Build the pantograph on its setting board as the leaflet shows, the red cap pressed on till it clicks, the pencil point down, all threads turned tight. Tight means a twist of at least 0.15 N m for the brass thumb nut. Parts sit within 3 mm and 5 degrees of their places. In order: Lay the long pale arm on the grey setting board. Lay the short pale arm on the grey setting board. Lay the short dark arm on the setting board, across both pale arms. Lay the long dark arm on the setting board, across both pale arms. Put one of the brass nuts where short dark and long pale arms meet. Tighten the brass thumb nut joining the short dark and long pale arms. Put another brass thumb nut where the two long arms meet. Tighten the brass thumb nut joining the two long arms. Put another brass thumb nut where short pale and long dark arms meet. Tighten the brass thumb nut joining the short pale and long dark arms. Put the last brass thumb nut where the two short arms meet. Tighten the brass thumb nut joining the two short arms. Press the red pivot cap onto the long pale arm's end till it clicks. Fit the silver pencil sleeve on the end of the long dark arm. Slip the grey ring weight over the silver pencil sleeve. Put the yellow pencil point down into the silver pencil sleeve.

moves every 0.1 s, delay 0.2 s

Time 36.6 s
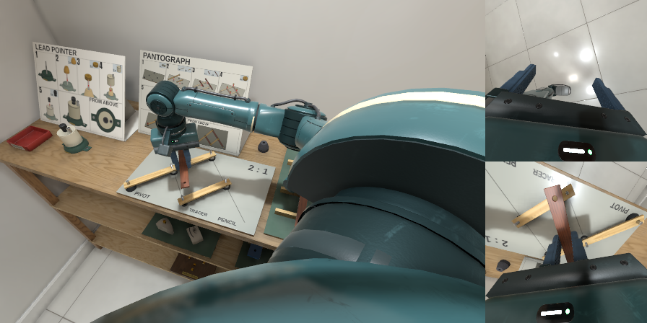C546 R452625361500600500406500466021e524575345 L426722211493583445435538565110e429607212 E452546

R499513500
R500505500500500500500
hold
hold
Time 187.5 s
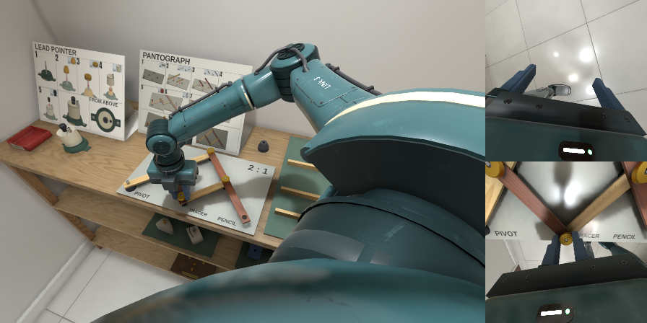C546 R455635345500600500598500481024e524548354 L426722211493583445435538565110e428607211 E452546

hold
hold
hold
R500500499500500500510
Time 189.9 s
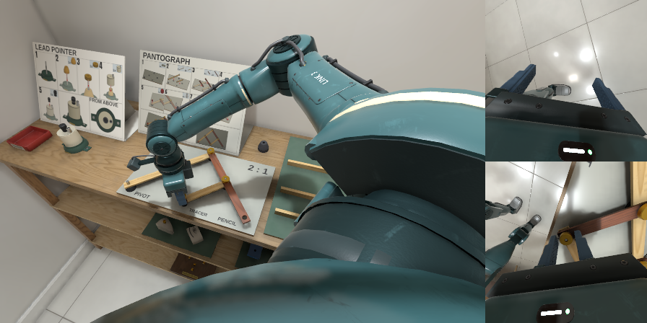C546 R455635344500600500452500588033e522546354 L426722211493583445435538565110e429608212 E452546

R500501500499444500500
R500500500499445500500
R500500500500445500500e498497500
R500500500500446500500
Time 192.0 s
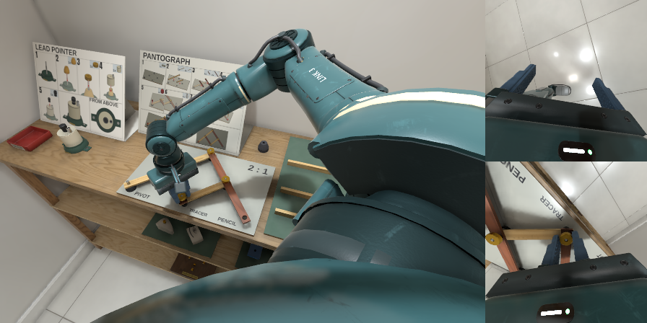C546 R455635344500600500421501438024e521544354 L426722211493583445435538565110e429608212 E452546

R500500500500549500500e500501500
R500500500500554500500
R500500500501556500500
R500500500501556500500e500501500
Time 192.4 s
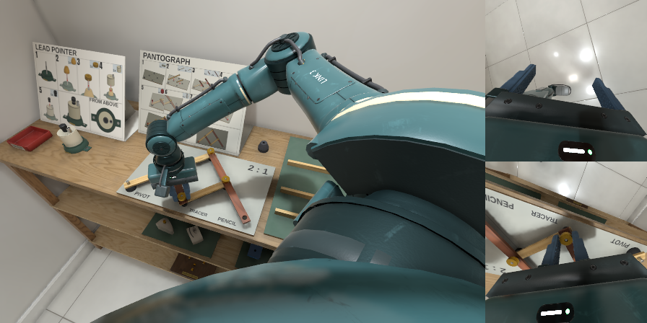C546 R455635344500600500400500494024e521544354 L426722211493583445435538565110e429608212 E452546

R500500500500555500500
R500500500500555500500
R500500500500556500500e501502500
R500500500500556500500
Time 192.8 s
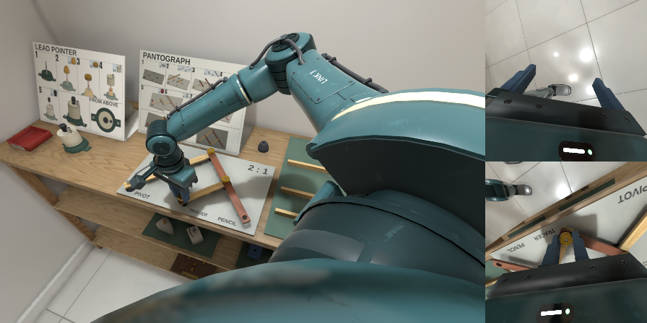C546 R455635344500600500426500567024e522545354 L426722211493583445435538565110e429607212 E452546

R500500500501555500500
R500500500501556500500e501502500
R500500500500556500500
R500500500500557499500
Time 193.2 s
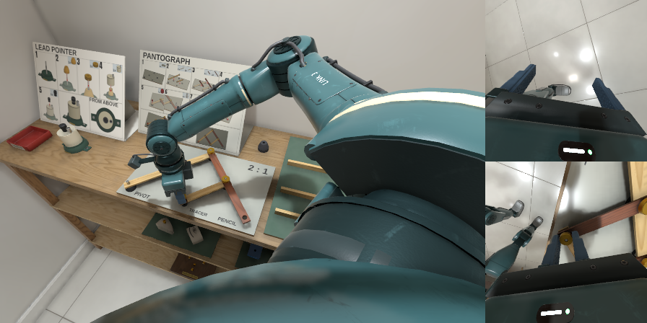C546 R455635344500600500496500600024e522546354 L426722211493583445435538565110e429607212 E452546

R500500500500556499500e501501500
R500500500501556500500
R500500500501555500500
R500500500500556500500
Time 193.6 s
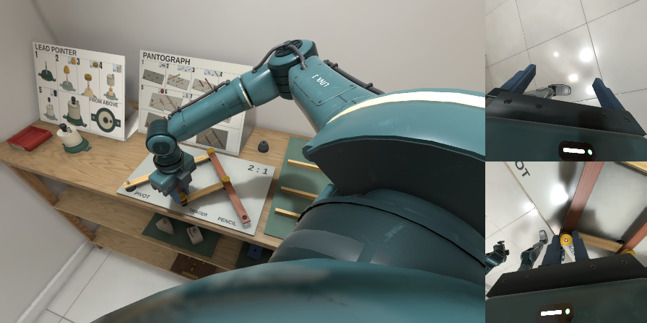C546 R455635345500600500569500572024e523547354 L426722211493583445435538565110e429607212 E452546

R500500500500554499500e501501500
R500500500500550499500
R500500499500542500500
R500500499500533500500
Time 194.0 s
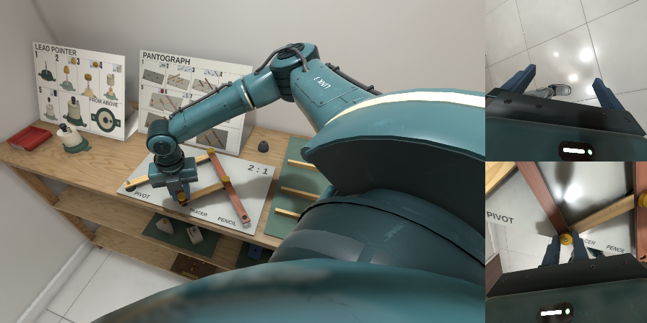C546 R455635345500600500600500504024e523548354 L426722211493583445435538565110e429607212 E452546

R500500499500521499500
hold
hold
R500500500500500500500
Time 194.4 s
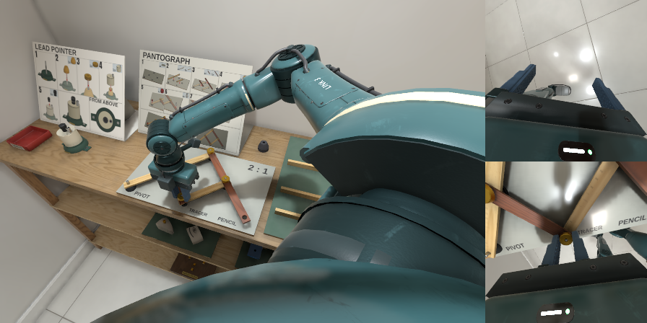C546 R455635345500600500593500463024e524549354 L426722211493583445435538565110e429607211 E452546

hold
hold
R500500500500500500510
R500500500500500500509
hold
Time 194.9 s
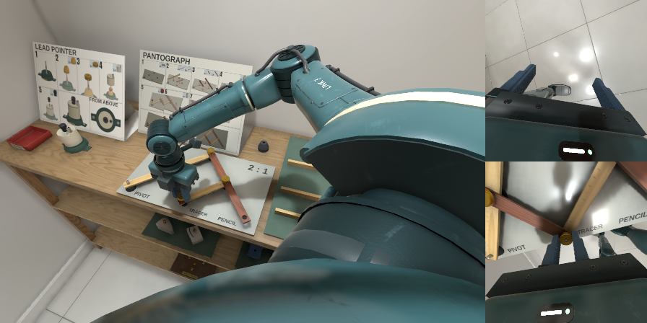C546 R455635345500600500593500463029e524549354 L426722211493583445435538565110e429607211 E452546

R500500500
R500500500500494500500
R500500500500484500500e496497500
R500500500500471500500
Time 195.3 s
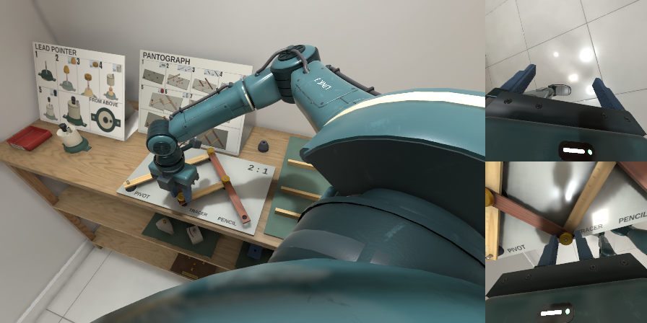C546 R455635345500600500594500466033e524549354 L426722211493583445435538565110e429607211 E452546

R500500500500459500500
R500500500500451500500
R500500500500447500500e496497500
R500500500500445500500
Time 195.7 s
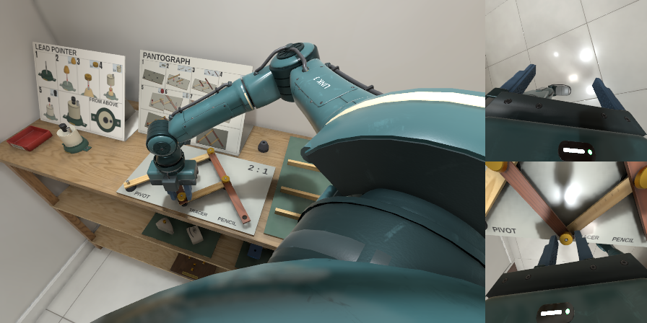C546 R455635344500600500598500518033e523549354 L426722211493583445435538565110e429607212 E452546

R500500500500445500500
R500500500500444500500e498496500
R500500500500444500500
R500500500500444500500
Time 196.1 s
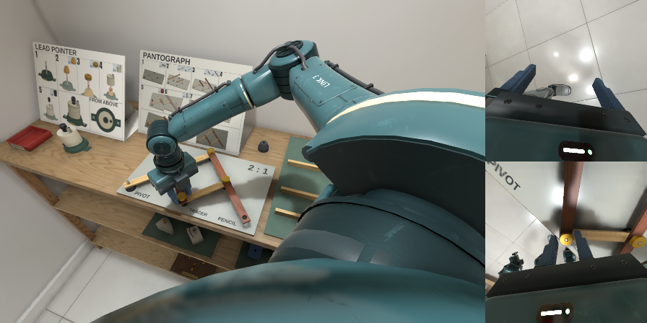C546 R455635344500600500556500583033e523547354 L426722211493583445435538565110e429607212 E452546

R501500500500445499500e497497500
R501500500500443499500
R500500500499444500500
R500500500499445500500e498497500
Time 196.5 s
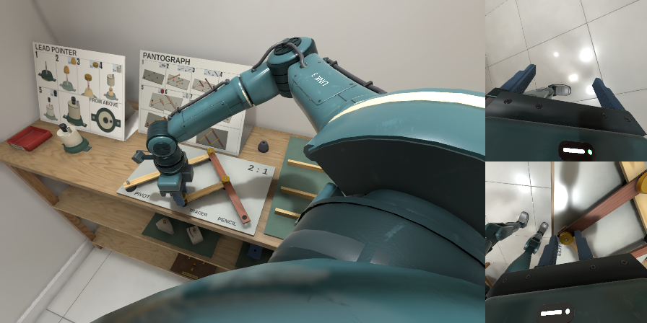C546 R455635344500600500479500598033e522546354 L426722211493583445435538565110e429608212 E452546

R500500501500445500500
R499499500500444501500
R500500500500444500500e498497500
R500500500500444500500
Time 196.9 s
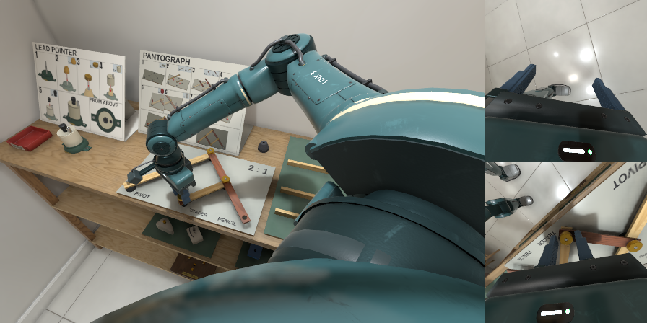C546 R455635344500600500416500554033e522545354 L426722211493583445434538565110e429608212 E452546

R500500500500444500500
R500500500499446500500e498498500
R500500500500450500500
R499500500500459500500
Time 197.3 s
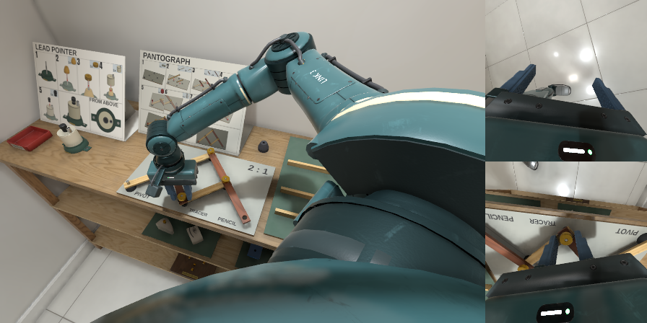C546 R455635344500600500403500477033e521544354 L426722211493583445435538565110e429608212 E452546

R500500500500468500500
R500500500500480500500
hold
hold
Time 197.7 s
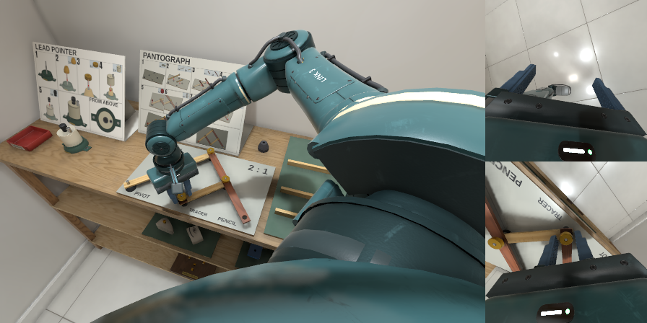C546 R455635345500600500422500437033e521544354 L426722211493583445435538565110e429607212 E452546

R500500500499500500500
R500500500499500500467
R500500500500500500500
hold
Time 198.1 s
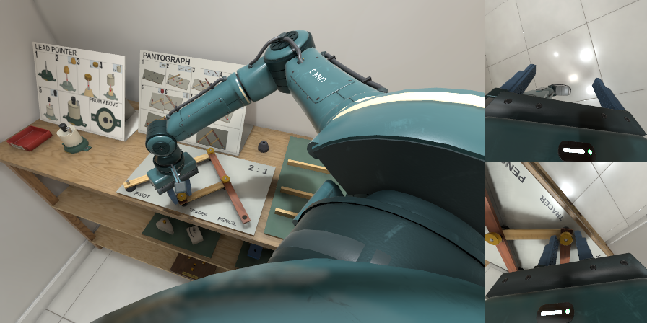C546 R455635344500600500425500434030e521544354 L426722211493583445435538565110e429607212 E452546

hold
hold
hold
R500500500500506500500e499497500
R500500500500516500500
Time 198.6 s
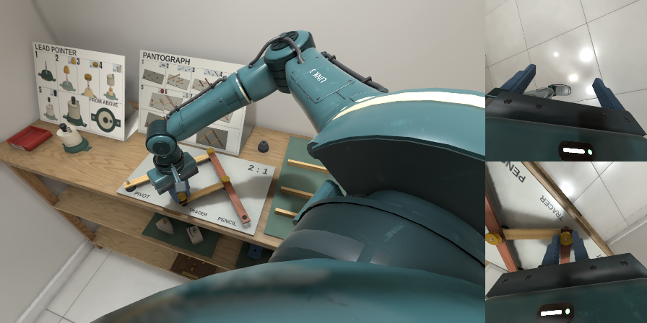C546 R455635344500600500425500434024e521544354 L426722211493583445435538565110e429607212 E452546

R500500500500529500500
R500500500500540500500
R500500500501549500500e500501500
R500500500501553500500
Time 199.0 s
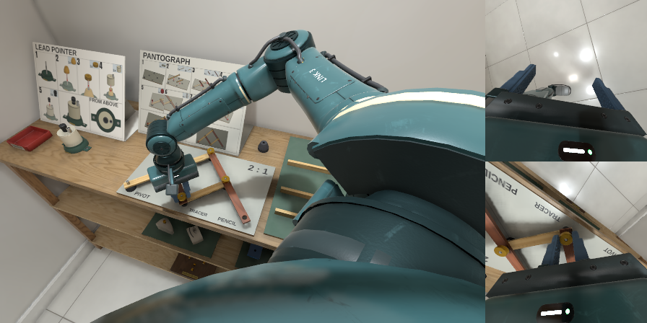C546 R455635344500600500406500466024e521544354 L426722211493583445434538565110e429608212 E452546

R500500500500555500500
R500500500500556500500e500501500
R500500500500556500500
R500500500500556500500
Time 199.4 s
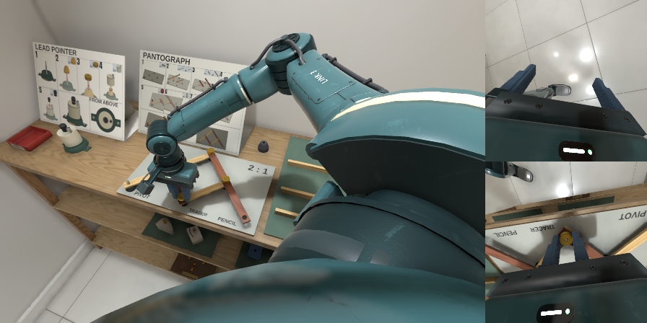C546 R455635344500600500409500542024e521545354 L426722211493583445435538565110e429607212 E452546

R500500500500556500500
R500500500500556499500e500501500
R500500500500556499500
R500500500500556500500
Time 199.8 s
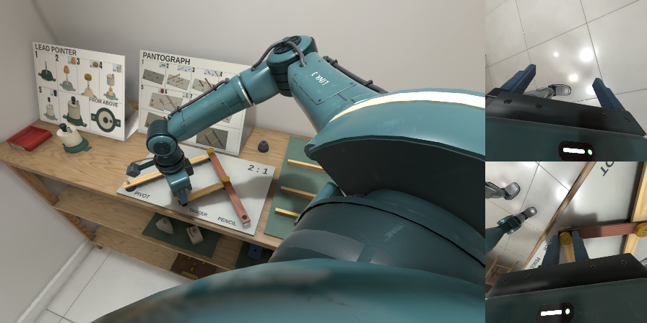C546 R455635344500600500457500590024e522546354 L426722211493583445435538565110e429607212 E452546

R500500500500557500500e502501500
R500500500500556500500
R500500500500556500500
R500500500500556499500
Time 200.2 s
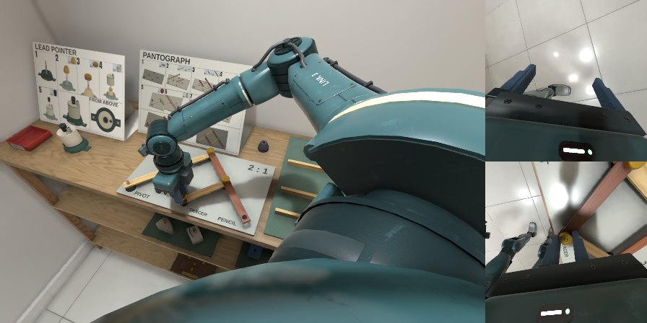C546 R455635344500600500544500590024e522547354 L426722211493583445435538565110e429607212 E452546

R500500500500556499500e501501500
R500500500501555500500
R500500500501554500500
R500500500500550499500
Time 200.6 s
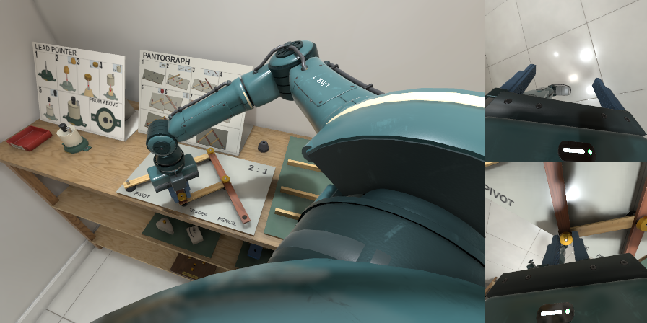C546 R455635344500600500595500531024e523548354 L426722211493583445435538565110e429607212 E452546

R500500500500543499500e501500500
R500500500500532500500
R500500500500520500500
R500500500500509499500
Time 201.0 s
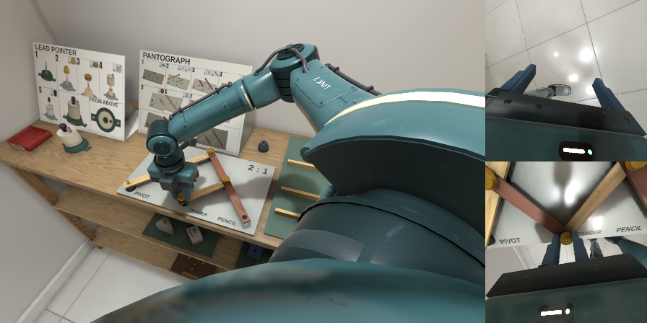C546 R455635345500600500596500471024e524549354 L426722211493583445435538565110e429607212 E452546

hold
hold
R500500500500500500510
R500500500500500500509
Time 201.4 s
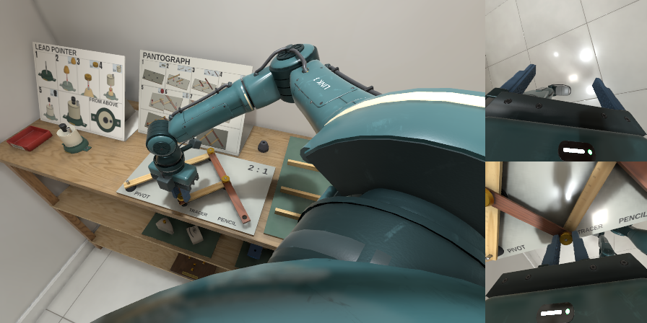C546 R455635345500600500593500463024e523549354 L426722211493583445435538565110e429607212 E452546

hold
hold
R500500500500498500500
R500500500500489500500
R500500500500478500500
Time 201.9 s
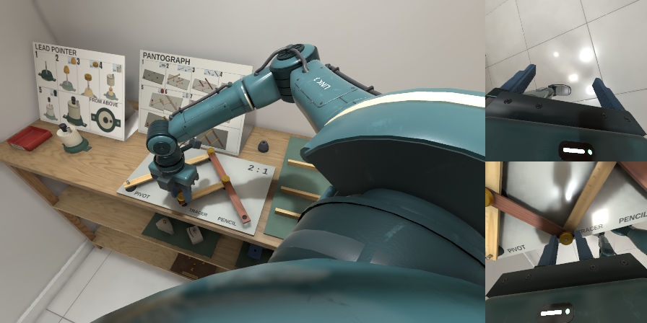C546 R455635345500600500593500463033e524549354 L426722211493583445435538565110e429607212 E452546

R500500500500465500500
R500500500500454500500e496497500
R500500500500448500500
R500500500500446500500
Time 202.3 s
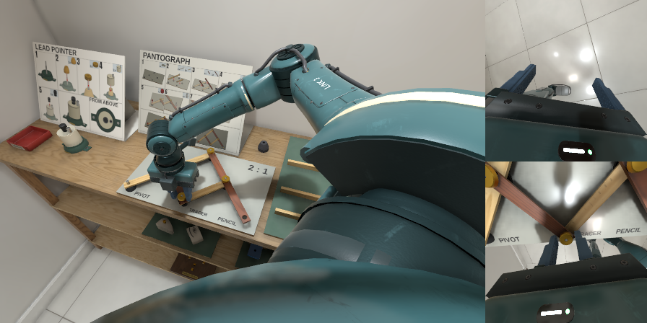C546 R455635345500600500600500500033e523549354 L426722211493583445435538565110e429607212 E452546

R500500500499444500500e497497500
R500500500499444500500
R500500500500444500500
R500500500500444500500e497497500
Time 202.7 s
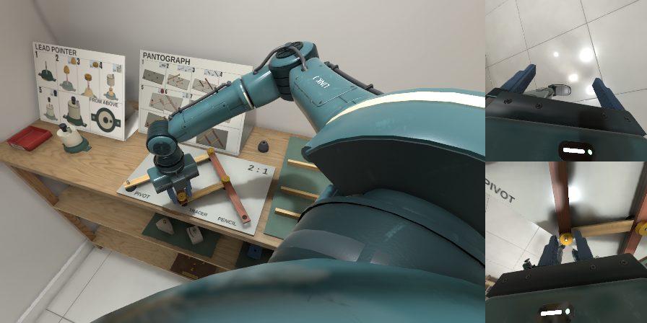C546 R455635344500600500571500570033e523547354 L426722211493583445434538565110e429608212 E452546

R500500500500444500500
R500500500500444500500
R501500500500445500500e497497500
R500500500500444500500
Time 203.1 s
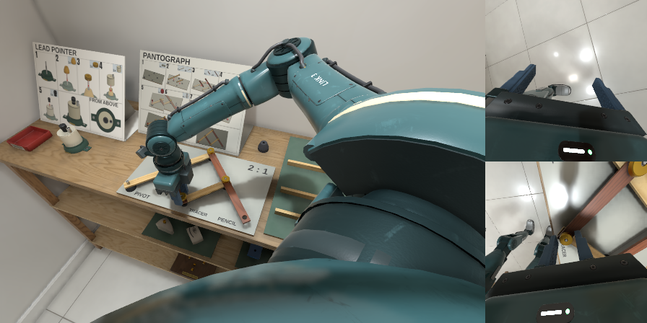C546 R455635344500600500499500600033e522547354 L426722211493583445435538565110e429608212 E452546

R499499500500444500500
R500500499499444500500e498497500
R500500500499445500500
R500500501500444500500
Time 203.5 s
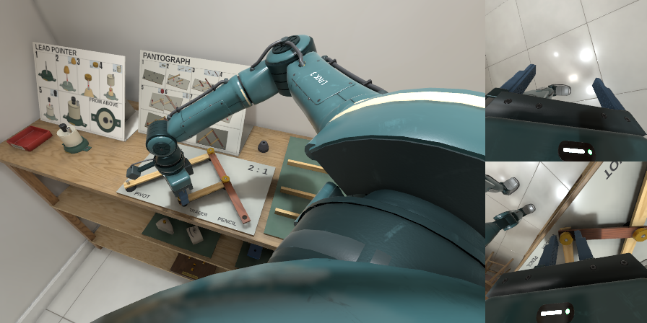C546 R455635344500600500435500576033e522546354 L426722211493583445435538565110e429608212 E452546

R500500500500444500500e498498500
R500500500500445500500
R500500500500448501500e498497500
R500500500499454500500
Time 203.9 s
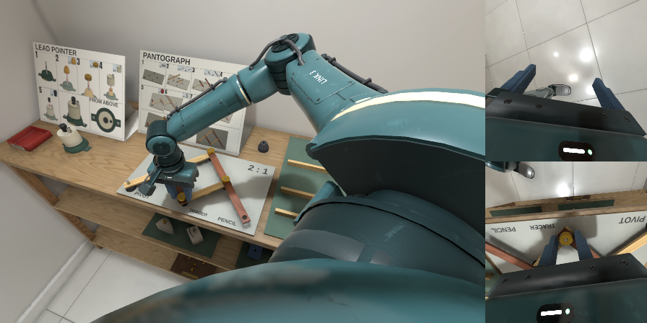C546 R455635344500600500400500507033e521545354 L426722211493583445435538565110e429607212 E452546

R500500500499464500500
R500500500500474500500
R500500500500486500500
R500500500500494500500
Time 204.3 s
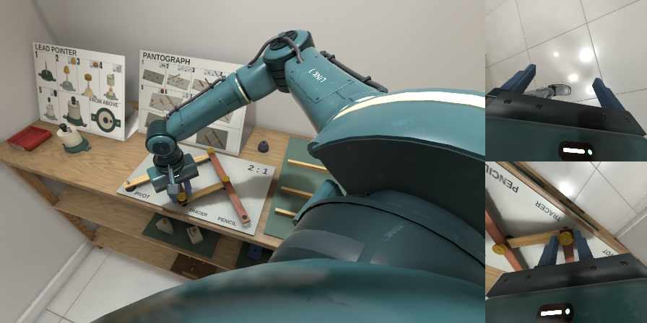C546 R455635344500600500420500441033e521544354 L426722211493583445435538565110e429607212 E452546

hold
R500500500500500500467
hold
hold
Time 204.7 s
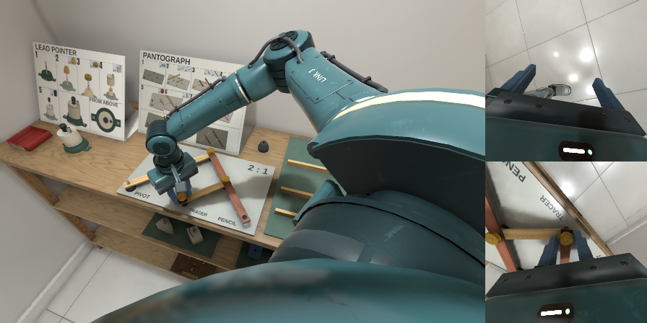C546 R455635344500600500425500434033e521544354 L426722211493583445435538565110e429607212 E452546

R500500500
R500500500500502500500
R500500500500511500500
R500500500500523500500e499499500
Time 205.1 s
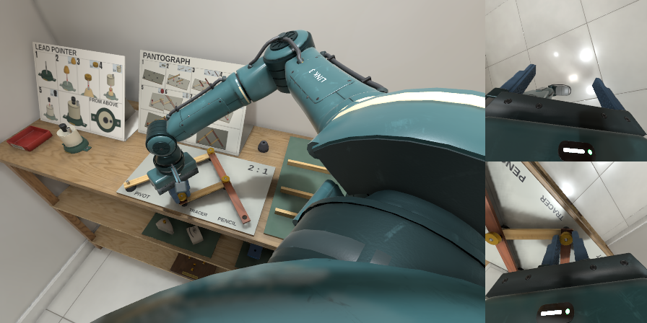C546 R455635344500600500425500434024e521544354 L426722211493583445435538565110e429607212 E452546

R500500500500536500500
R500500500501545500500
R500500500501552500500e501501500
R500500500500555500500
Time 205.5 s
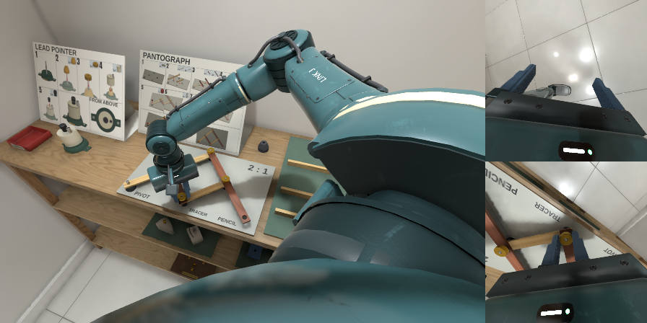C546 R455635344500600500406500467024e521544354 L426722211493583445435538565110e429607212 E452546

R500500500500555500500
R500500500500555500500e500502500
R500500500500556500500
R500500500501556500500
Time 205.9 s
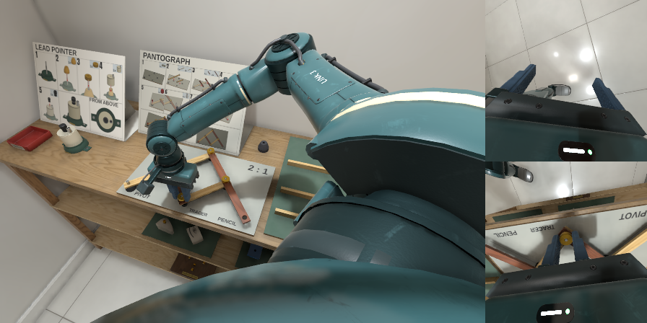C546 R455635344500600500410500543024e521545354 L426722211493583445434538565110e429608212 E452546

R500500500501557500500e501502500
R500500500500556500500
R500500500500556500500
R500500500500556500500e500501500
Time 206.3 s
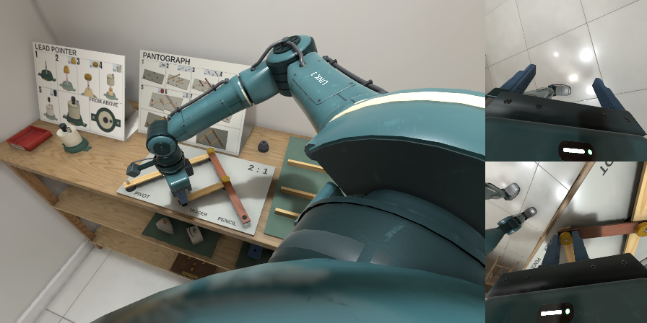C546 R455635344500600500467500594024e522546354 L426722211493583445435538565110e429607212 E452546

R500500500500557499500
R500500500500557499500
R500500500500555500500
R500500500500549500500e502501500
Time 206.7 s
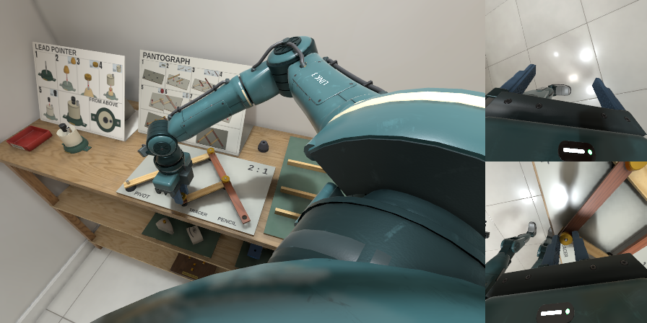C546 R455635345500600500545500589024e522547354 L426722211493583445435538565110e429607212 E452546

R500500500500539500500
R500500500501527500500
R500500500500514500500
hold
